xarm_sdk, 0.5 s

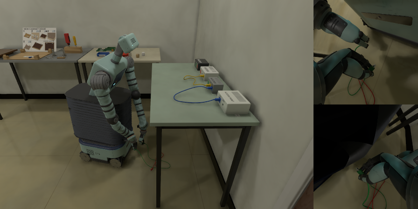R 298 -45 136, 8 -26 -96, 7 96 -26, 8, tips 13 29 104, 20 49 105, 6 49 105. L 353 40 147, 14 25 -96, 14 95 27, 7, tips 12 -27 105, 19 -47 105, 6 -46 105. Base. Camera 795 -1221 1343, -20 84 -50, 97 24 0
right.set_servo_cartesian([298.2, -44.5, 135.8, -164.9, 5.6, 177.2])
right.set_gripper_position(79)
right.move_thumb(12.6, 29.0, 104.3)
right.move_index(20.4, 49.4, 105.3)
right.move_middle(6.0, 48.7, 105.1)
left.set_servo_cartesian([353.0, 39.7, 147.2, 164.5, 5.7, 169.9])
left.set_gripper_position(78)
left.move_thumb(12.2, -26.6, 105.5)
left.move_index(19.1, -47.0, 105.0)
left.move_middle(5.8, -46.1, 105.2)
base.move(0.0, 0.0, 0.0)

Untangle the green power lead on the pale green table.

right.set_servo_cartesian([298.3, -44.5, 135.8, -164.9, 5.6, 177.2])
right.set_gripper_position(0)
right.move_thumb(14.0, 40.9, 100.3)
right.move_index(19.3, 44.5, 103.8)
right.move_middle(4.8, 41.5, 101.6)
left.set_servo_cartesian([359.1, 39.0, 148.2, 164.5, 5.6, 169.4])
left.set_gripper_position(0)
left.move_thumb(13.2, -39.6, 101.5)
left.move_index(18.6, -42.5, 103.1)
left.move_middle(4.5, -38.5, 101.1)
base.move(-0.1, 0.0, 0.0)
